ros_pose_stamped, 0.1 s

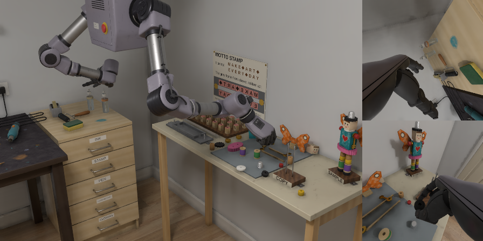R 375 -499 933, 37 20 -91, 32 -94 -8, 12, tips 15 28 124, 22 66 126, 5 44 65, -12 41 58, -27 39 53. L 22 484 1012, -69 59 -42, -71 -66 24, 96, tips 15 12 123, 26 -105 124, 5 -106 125, -16 -106 122, -40 -102 103. Base. Camera -752 -1592 1643, 51 78 -37, 83 -56 -3
right_pose: {position: {x: 0.3745, y: -0.4992, z: 0.9331}, orientation: {x: -0.965, y: -0.150, z: -0.203, w: 0.073}}
right_gripper: {position: 0.0121}
right_thumb: {thumb_x: 0.0145, thumb_y: 0.0277, thumb_z: 0.1244}
right_index: {index_x: 0.0221, index_y: 0.0657, index_z: 0.1261}
right_middle: {middle_x: 0.0050, middle_y: 0.0439, middle_z: 0.0648}
right_ring: {ring_x: -0.0116, ring_y: 0.0411, ring_z: 0.0582}
right_little: {little_x: -0.0274, little_y: 0.0386, little_z: 0.0530}
left_pose: {position: {x: 0.0223, y: 0.4835, z: 1.0121}, orientation: {x: -0.745, y: 0.397, z: 0.524, w: 0.116}}
left_gripper: {position: 0.0960}
left_thumb: {thumb_x: 0.0150, thumb_y: 0.0120, thumb_z: 0.1231}
left_index: {index_x: 0.0259, index_y: -0.1054, index_z: 0.1244}
left_middle: {middle_x: 0.0050, middle_y: -0.1062, middle_z: 0.1253}
left_ring: {ring_x: -0.0161, ring_y: -0.1063, ring_z: 0.1217}
left_little: {little_x: -0.0397, little_y: -0.1020, little_z: 0.1032}
base: {forward: 0.0000, left: 0.0000, turn_left: 0.000}

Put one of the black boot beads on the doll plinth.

right_pose: {position: {x: 0.3803, y: -0.5398, z: 0.9641}, orientation: {x: -0.967, y: -0.136, z: -0.205, w: 0.070}}
right_gripper: {position: 0.0000}
right_thumb: {thumb_x: 0.0162, thumb_y: 0.0350, thumb_z: 0.1225}
right_index: {index_x: 0.0221, index_y: 0.0585, index_z: 0.1240}
right_middle: {middle_x: 0.0050, middle_y: 0.0439, middle_z: 0.0657}
right_ring: {ring_x: -0.0115, ring_y: 0.0415, ring_z: 0.0582}
right_little: {little_x: -0.0272, little_y: 0.0387, little_z: 0.0526}
left_pose: {position: {x: 0.0227, y: 0.4836, z: 1.0119}, orientation: {x: -0.744, y: 0.397, z: 0.524, w: 0.117}}
base: {forward: 0.0000, left: 0.0001, turn_left: 0.000}
